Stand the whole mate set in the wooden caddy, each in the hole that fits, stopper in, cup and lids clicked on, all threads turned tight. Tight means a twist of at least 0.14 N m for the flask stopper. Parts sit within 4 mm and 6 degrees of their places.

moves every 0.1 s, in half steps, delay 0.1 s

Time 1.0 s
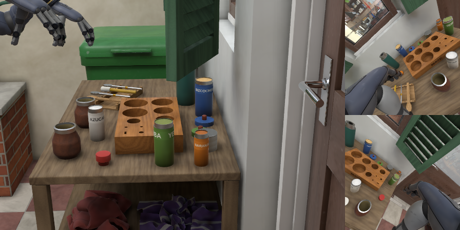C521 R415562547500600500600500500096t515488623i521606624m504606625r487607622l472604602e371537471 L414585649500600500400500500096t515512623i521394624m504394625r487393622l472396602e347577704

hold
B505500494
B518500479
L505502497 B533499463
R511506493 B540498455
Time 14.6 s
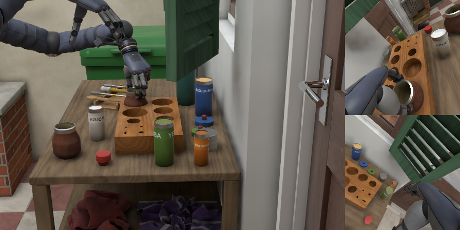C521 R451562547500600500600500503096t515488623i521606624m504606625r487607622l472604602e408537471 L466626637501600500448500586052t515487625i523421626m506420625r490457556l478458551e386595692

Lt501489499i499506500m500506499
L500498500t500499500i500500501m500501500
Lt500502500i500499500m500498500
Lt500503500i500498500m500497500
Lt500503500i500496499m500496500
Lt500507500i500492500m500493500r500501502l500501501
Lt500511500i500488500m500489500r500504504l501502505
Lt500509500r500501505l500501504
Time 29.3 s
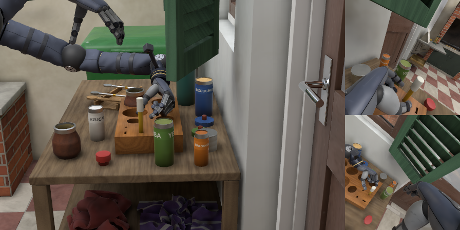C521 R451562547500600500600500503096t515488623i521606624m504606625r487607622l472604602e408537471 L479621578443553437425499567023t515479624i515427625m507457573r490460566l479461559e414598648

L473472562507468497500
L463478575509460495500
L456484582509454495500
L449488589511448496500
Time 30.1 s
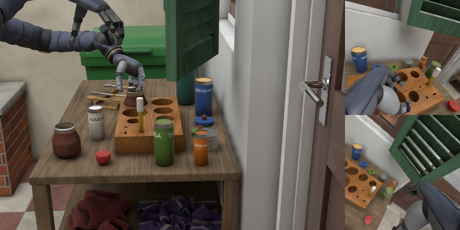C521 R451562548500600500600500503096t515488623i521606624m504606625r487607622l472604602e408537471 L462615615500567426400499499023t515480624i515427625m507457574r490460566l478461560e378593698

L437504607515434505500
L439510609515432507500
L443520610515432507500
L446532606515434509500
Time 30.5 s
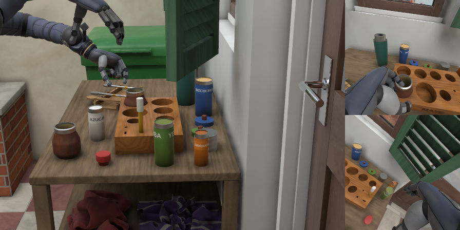C521 R451562547500600500600500503096t515488623i521606624m504606625r487607622l472604602e408537471 L450616640532575442413499450023t515480624i515427625m507457574r490460566l478461560e356580710

L448546603512436510500
L451556599510438512500
L456558592508444512500
L463556577506452511500
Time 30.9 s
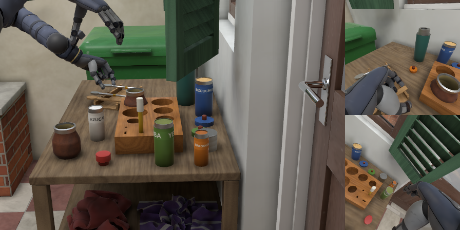C521 R451562547500600500600500503096t515488623i521606624m504606625r487607622l472604602e408537471 L439626662548582468445499417023t515480624i515427625m507457574r490460566l478461560e347570713

L475552555505466509500
L486540532503480505500
L494522513
L497508504502496502500
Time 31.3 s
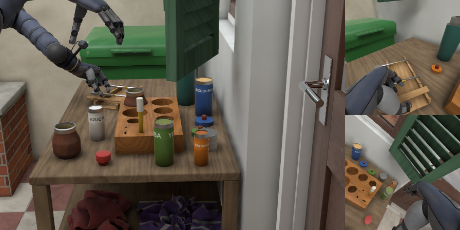C521 R451562547500600500600500503096t515488623i521606624m504606625r487607622l472604602e408537471 L434636673550584480463500407023t515480624i515427625m507457574r490460566l478461560e347571713

L500502502502498502500
hold
L500502500t500495500i500504500
L498508500
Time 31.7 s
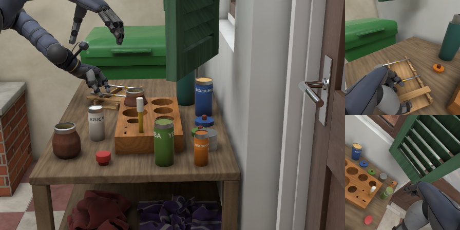C521 R451562547500600500600500503096t515488623i521606624m504606625r487607622l472604602e408537471 L434636673549585481464500407023t515479624i515427625m507457574r490460566l478461560e347573712

L496514499t500495500i500504500
L498520500t500496500i500504500
L498522500t500496500i500504500
L498520498t500496500i500504500
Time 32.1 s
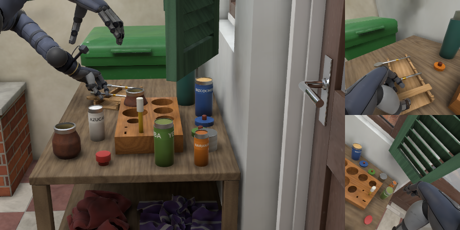C521 R451562547500600500600500503096t515488623i521606624m504606625r487607622l472604602e408537471 L434640673549585481464500407014t515473624i515432625m507457574r490460566l478461560e347574712

L500514500t500496500i500504500
L500508500t500496500i500504500
Lt500496500i500504500
Lt500496500i500504500
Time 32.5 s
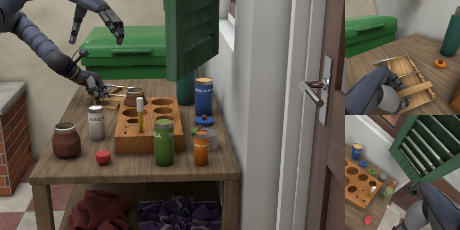C521 R451562547500600500600500503096t515488623i521606624m504606625r487607622l472604602e408537471 L434642673549585481464500407007t515469624i516437625m507457574r490460566l478461560e347576712

L500500500t500496500i500504500
Lt500497499i500503499l500500499
Lt500493498i501507498m500500497r500500497l501500497
hold
Lt500492498i501508498m500500497r500500497
Lm500500497r500500497l501500498
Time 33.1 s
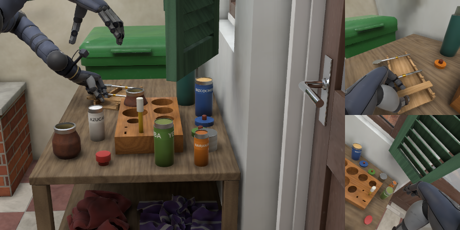C521 R451562547500600500600500503096t515488623i521606624m504606625r487607622l472604602e408537471 L434642673549585481464500407004t515467624i515439625m507457571r490460563l479461557e347576712

Lt501492498i501507498m500500497l500500498
Lm500500497r500500497l500500498
Lm500500497r500499497l500500498
hold
Lm500500497l500499498
L500494500
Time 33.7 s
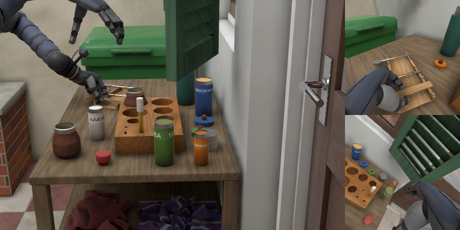C521 R451562547500600500600500503096t515488623i521606624m504606625r487607622l472604602e408537471 L434642673549585481464500407004t515467625i515439625m507456566r490459559l479461554e347576712

L500472498m500499498r500499499l500499499
L503450494502506502500
L507436485503516509500
L511432471502526512500
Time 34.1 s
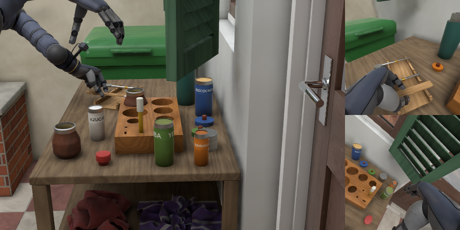C521 R451562547500600500600500503096t515488623i521606624m504606625r487607622l472604602e408537471 L434635672547586480461500408005t515467625i515439625m507455564r490459558l478460552e347573712

L517436458505536517500
L520442451509546522500
L521450445511550522500
L522458441511552522500e549540488
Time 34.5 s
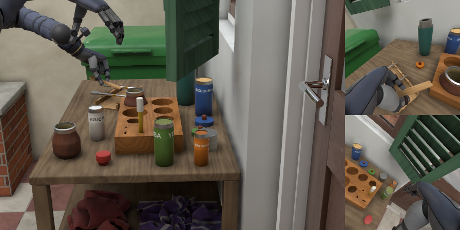C521 R451562547500600500600500503096t515488623i521606624m504606625r487607622l472604602e408537471 L437622662527592473436497423005t515467625i515439625m507455564r490458558l478460552e349571712

L522466439513552520500
L522470439517552519500
L521474437519552517500
L521474437520552515500
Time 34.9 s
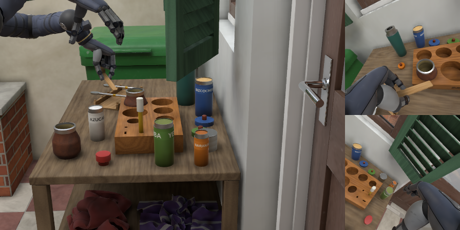C521 R451562548500600500600500503096t515488623i521606624m504606625r487607622l472604602e409537471 L441614649503598478412492453005t515467625i515439625m507455564r490458558l478460552e363582708

L521474435522552514500
L521472435524552512500
L519472434525552510500
L517474434525550508500
